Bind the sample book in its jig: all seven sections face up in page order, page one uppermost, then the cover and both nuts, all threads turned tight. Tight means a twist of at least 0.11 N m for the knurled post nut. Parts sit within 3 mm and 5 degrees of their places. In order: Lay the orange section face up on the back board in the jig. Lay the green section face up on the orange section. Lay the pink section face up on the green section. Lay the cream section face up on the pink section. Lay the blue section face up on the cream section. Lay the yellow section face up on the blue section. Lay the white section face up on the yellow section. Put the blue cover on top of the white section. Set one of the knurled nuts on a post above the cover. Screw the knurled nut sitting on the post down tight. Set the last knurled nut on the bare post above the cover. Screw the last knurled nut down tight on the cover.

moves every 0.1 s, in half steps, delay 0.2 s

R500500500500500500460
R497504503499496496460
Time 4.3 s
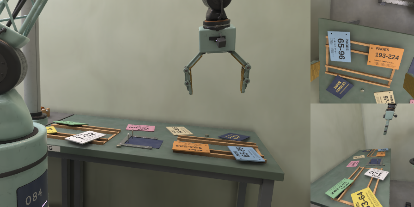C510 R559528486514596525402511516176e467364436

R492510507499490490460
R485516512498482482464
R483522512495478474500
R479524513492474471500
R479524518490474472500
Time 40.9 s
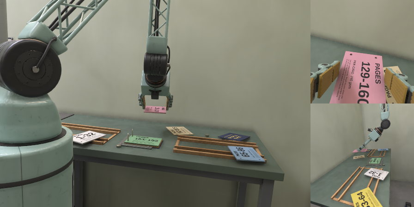C510 R502556554497561579600499504103e497386482

R481494420499458503500
R477494415499460503500
R477494413499460503500
R473494410498460501500
R470494407498458501500
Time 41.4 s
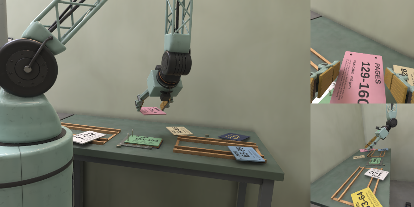C510 R496554533470560574593499538103e509385464

R470496411498462501500
R473500421499466503500
R479510438497472503500
R485516456496478501500
R493514479
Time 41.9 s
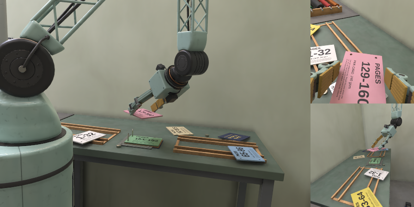C510 R489553511450560562577499563103e514385452

hold
hold
R501500502500500500500
B501499501
B504496507
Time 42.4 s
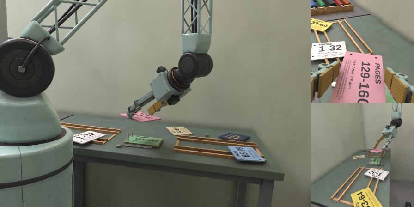C510 R488555508446561558574500568103e516386452

B510490518
B518482532
B526474545
B532467556
B535460565
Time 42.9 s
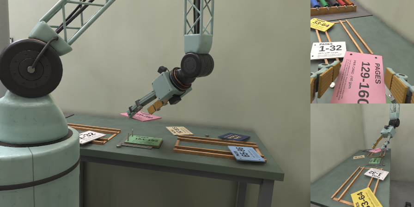C510 R489555513442561554568500573103e521386459

B537454572
B537449577
R500502500501500502500 B536445580
B532443579
B528444576
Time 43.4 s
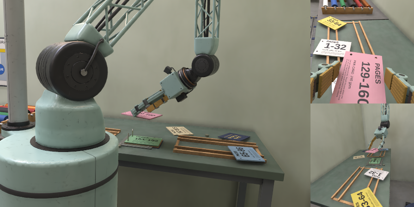C510 R489555521430561536546501589103e534387478

B523447571
B517452564
R499498498 B512459554
B509468542
B505478530
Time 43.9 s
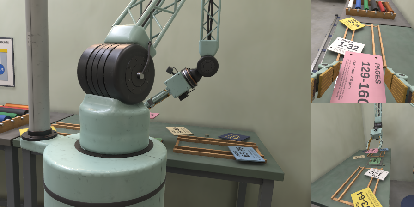C510 R487555522423561518523501597103e542387491

B502488516
hold
hold
hold
hold
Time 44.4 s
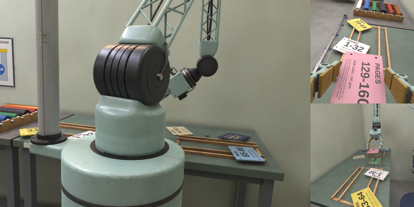C510 R486555521422561514518501598103e543387493

hold
hold
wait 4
R508518497
R518536496
R524550496
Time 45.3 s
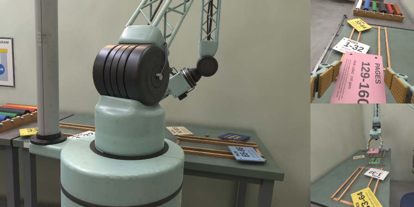C510 R486555521422561514518500598103e543388494

R526552495499500498500
R522552497
R518546496
R514538497
R508528499
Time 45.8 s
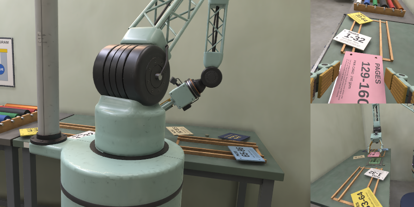C510 R492568520421560514518500598103e554400502

R504520499
R500514500
R500512500
R500512500
R500512500
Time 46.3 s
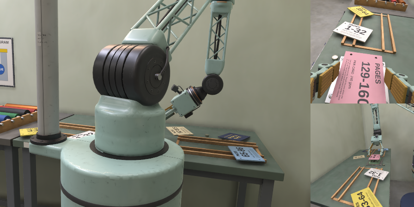C510 R493574520422561514518500598103e557405505

R500510500
R500506500
hold
hold
R500512500499500498500
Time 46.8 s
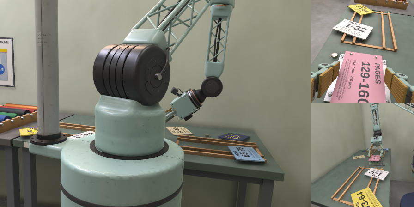C510 R493577520422561514518500598103e558407506

R500526500
R500532500
R502528499
R500516500
R500506500
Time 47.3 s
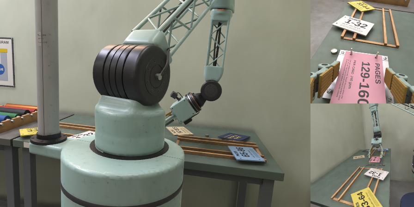C510 R494582520422561514518501598103e560412510

hold
hold
R500500500500500500523
hold
hold
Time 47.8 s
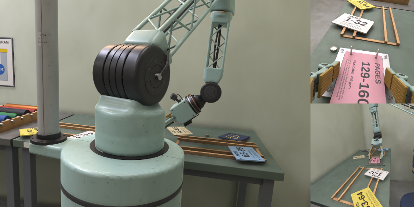C510 R494583520423562514518500598106e560413510

hold
hold
hold
R500474500
R504446505500504500500
R517424519500514500500
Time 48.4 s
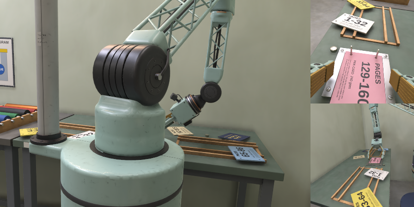C510 R494582520423562514518501598127e560411509

R532426538500524500500
R545446550501532502500
R552472558503538503500
R557492563503542503500
R555498562503542501500
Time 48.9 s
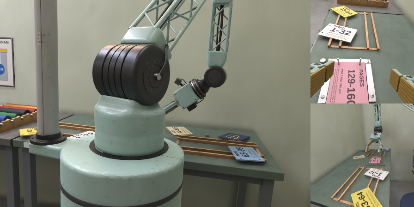C510 R502566529428562530539501592127e557396495

R555500562503542501500
R555502562503542501500
R557502561502544499500
R557502561502544499500
R557502561504544499500
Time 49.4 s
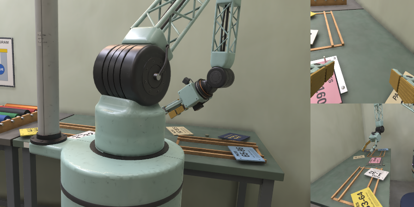C510 R516566545442561554569501573127e560397493

R557502561504544499500
R557502561501544497500
R554502560501542497500
R550508555501540497500
R546514548501536497500
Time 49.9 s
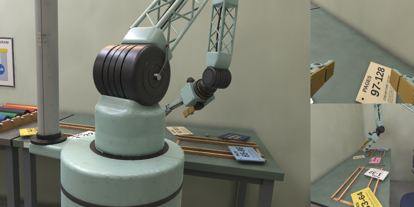C510 R530566561464561571590501544127e557397496

R533522535501526497500
R522524522501518497500
R510516511
R503508503501506497500
hold
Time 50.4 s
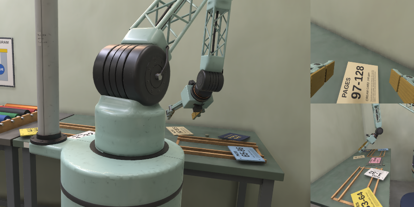C510 R537571569479560577597501526127e554401503

hold
R499522509500500500503
R497544516
R496562520
R494560515
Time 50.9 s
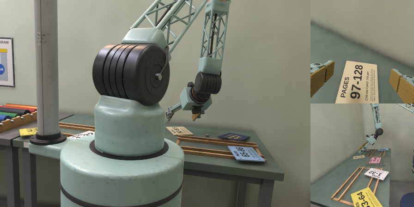C510 R537575571480560577597500525130e555406507

R497550510
R498538507
R500518500
hold
hold
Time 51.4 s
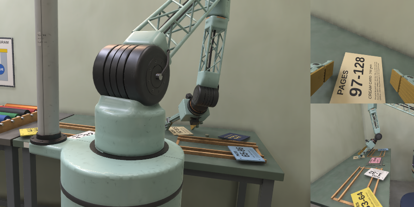C510 R536587573480560577597500525130e558418516

hold
R500500500500500500464
hold
hold
hold
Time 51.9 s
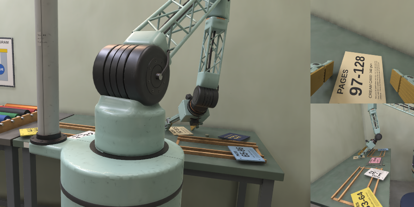C510 R536586573480560577597500525122e558418516

hold
hold
R500496500
R500476500
R500450500500502500500
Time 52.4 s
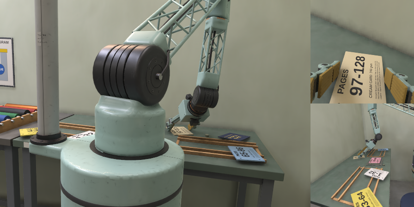C510 R536586573480560577597500525103e558418516

R508422499500506500500
R520408502500512500500
R541422503500522500500
R556450502500532500500
R565478503502538499500
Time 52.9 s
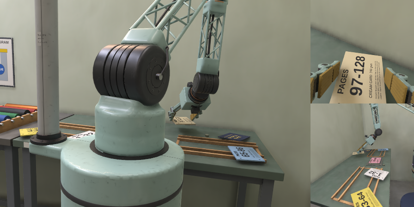C510 R541568573487560579599500516103e550399503

R564492501501540497500
R563502498501542497500
R559504494499542498500
R559502486499542498500
R557502482499542496500
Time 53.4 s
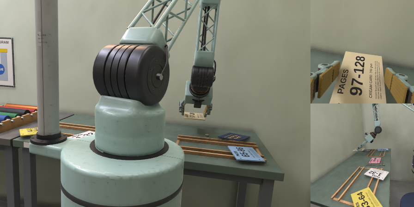C510 R557565573513560579599501483103e545397504

R555502477499542496500
R552504472499542496500
R550502466499542498500
R547502463499542498500
R547502459497542497500
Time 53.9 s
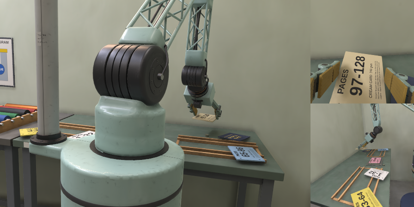C510 R571565567538560570587502451103e538397507

R543502453497542497500
R541502448497542497500
R540502444499542496500
R539504440499542498500
R537504436497542499500
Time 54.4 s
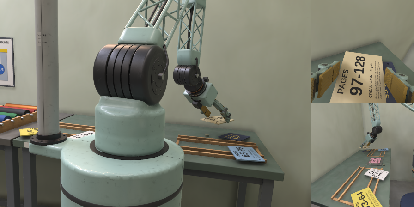C510 R582565555560560553566502425103e531396510

R534502431497542499500
R532502428497542497500
R530502422497542497500
R529502418497542499500
R527502413497542499500
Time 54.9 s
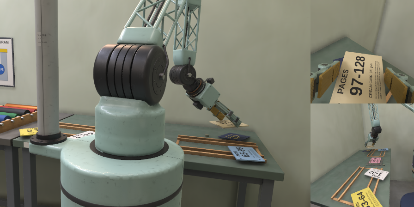C510 R591565537574560530536502407103e528396511

R526504409497542499500
R525504405497542499500
R522502404496542499500
R521506406496540499500
R517510414496536499500
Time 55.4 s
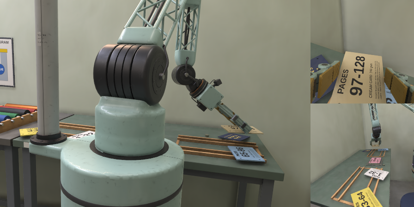C510 R597565514580560503502502400103e530396510

R511522435497526499500
R507528458497518499500
R504522480
R501508491
hold
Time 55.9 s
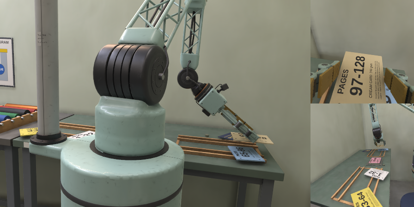C510 R600570500579560486482501402103e535401513

hold
B500501500
B499505500
B498512500
B497521500
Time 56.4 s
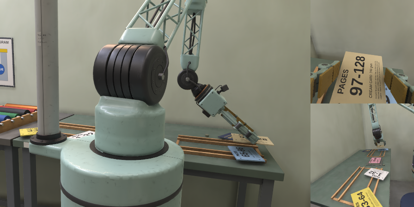C510 R600570499579560486482500402103e534401513

B495530500
B494538499
R498500501 B493545499
B492551500
B491557500
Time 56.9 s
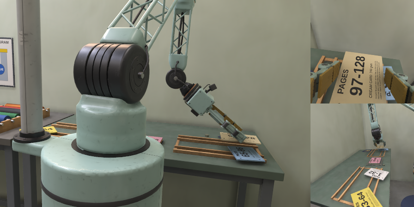C510 R584570502579560486482500402103e518401516

B490562500
B489565499
B489568499
B489569499
B489569500
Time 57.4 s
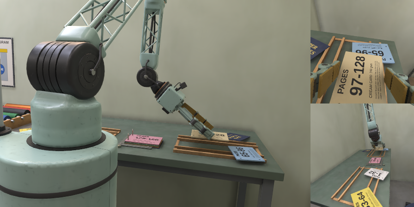C510 R552570508579560485481500402103e486401522

B489568500
B489566500
B490563500
B491558499
B491553499
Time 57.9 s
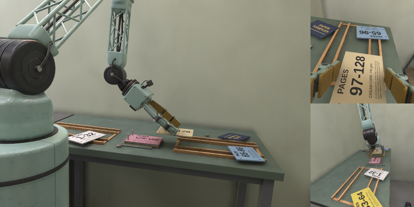C510 R517570515579560485481501402103e451401529

B492547500
B494540500
B495532500
B496523500
B497514500
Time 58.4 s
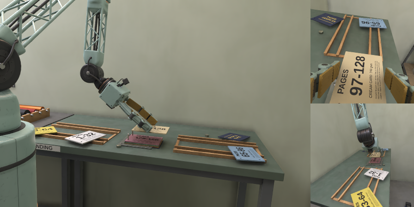C510 R494570519579560485481500402103e428402534

hold
hold
hold
hold
hold
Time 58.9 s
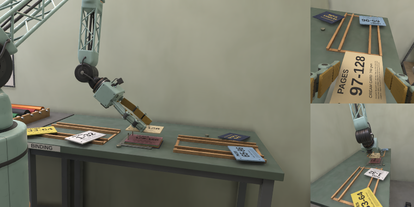C510 R491570519579560485481500402103e425401534

hold
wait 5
R498510505
R494518508
R496520508
R499514503
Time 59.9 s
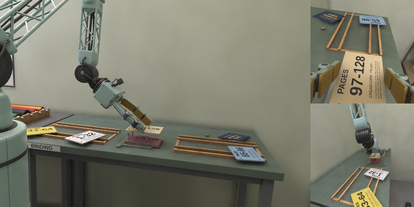C510 R490572520579560485481500402103e425403536

R500512500501498502500
R500512500
R499512498
R500512500
hold
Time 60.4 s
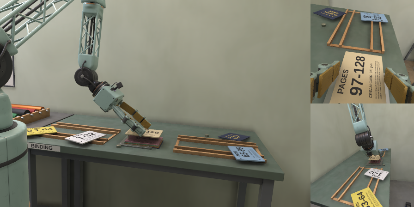C510 R490576520578560486482500402103e426407538

hold
R500500500
hold
hold
hold
R500510500
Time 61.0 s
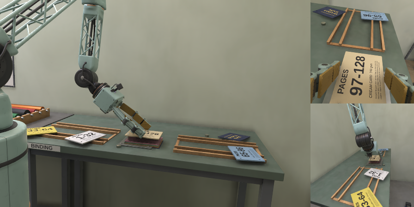C510 R490577520578560486482500402103e426408539

R500522500497500499500
R500526500
R500522500
R499512498
R500506500
hold
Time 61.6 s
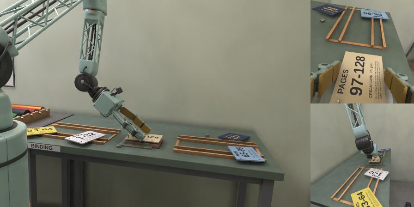C510 R490581520579559485482499402103e428414544

hold
R500500500500502500523
hold
hold
hold
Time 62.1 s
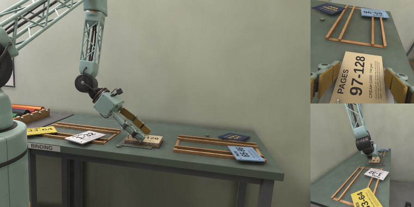C510 R490582520579560485481499402103e428414543

hold
hold
hold
hold
R500476500500498500500
R506450498
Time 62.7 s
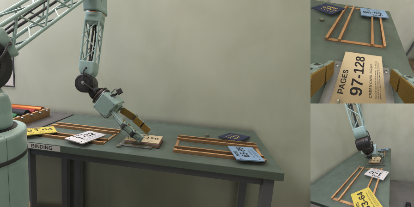C510 R490582520579560484481499402127e428414543

R525428493502492499500
R551428493500484500500
R573448490500476500500
R582474487501470497500
R587496487503468497500
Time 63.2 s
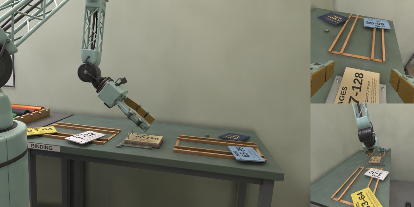C510 R499567519579560493491499400127e433398527

R580500485503470497500
R576500487503470497500
R576502487501470496500
R575502485501470497500
R573502486503470497500
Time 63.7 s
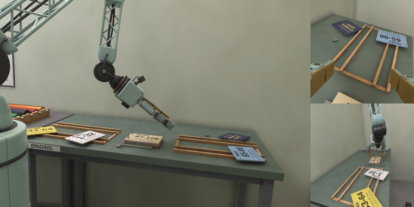C510 R520566516579559514517499402127e457398509

R570500482504470499500
R571502484504470499500
R568500483504470499500
R570502482504468499500
R571502480504466499500
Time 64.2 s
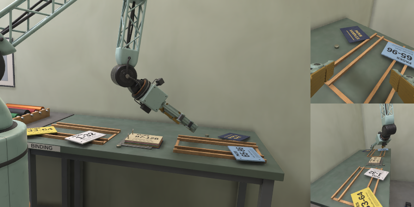C510 R538566512574558533541500409127e478399485

R573500477504466499500
R573500477504464499500
R574500475503462501500
R576502470503460501500
R574502468504460499500
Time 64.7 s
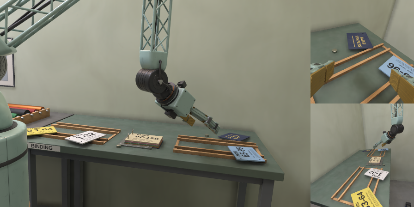C510 R557566507562557554566500425127e492401457

R569502468504462499500
R566502469504462499500
R562500466502462499500
R562502464503462501500
R560500465502464499500
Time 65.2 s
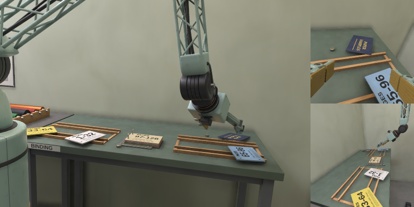C510 R575566499541555573587500451127e503407434

R555504462502464499500
R553504463504464499500
R547506465504466499500
R540510467503470497500
R530516477501478497500
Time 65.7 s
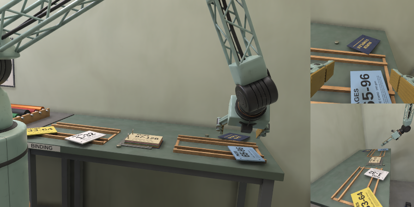C510 R589566489514554583599501483127e513421420

R522526484502486499500
R510522492502494499500
hold
R500500500
hold
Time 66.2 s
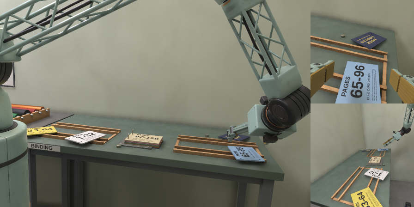C510 R594571485503553585600501496127e520432417

hold
hold
hold
R501500502
R501498502
hold
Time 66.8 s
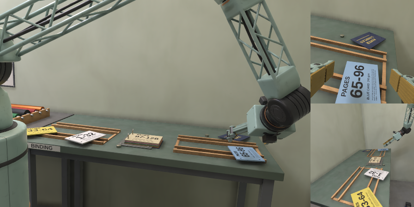C510 R594571485504553584600500495127e519431417

hold
hold
R501518508500500500503
R503536516
R503550520
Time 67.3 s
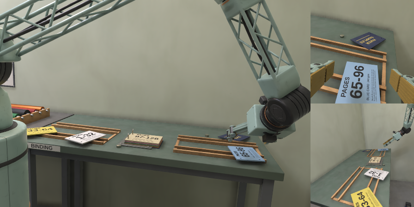C510 R594570485504553584600500495127e520432417

R501548516
R501542508501500497500
R501530504
R500516500
hold
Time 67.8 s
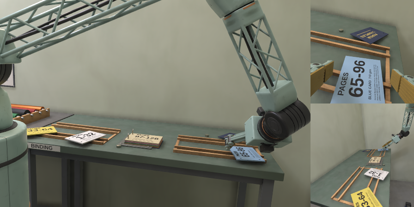C510 R595582489503553585600500496130e524441419

hold
hold
R500500500498500501464
hold
hold
